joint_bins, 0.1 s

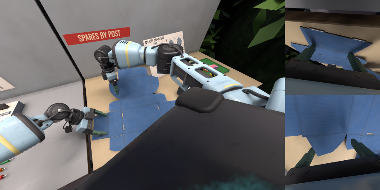R joints 110 26 -93 64 -88 87 -41, 613 -199 87, -4 1 -100, -98 18 4, 110. L joints 102 19 -102 80 -56 54 -73, 463 -37 18, -30 -58 -76, 89 -46 0, 99. Torso joints 446. Base. Head -40 48. Camera 149 -50 508, 51 -43 -74, -64 -77 0

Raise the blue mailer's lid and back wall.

138 132 126 143 136 131 143 255 129 128 128 129 128 128 129 232 127 128 128 128 128 128
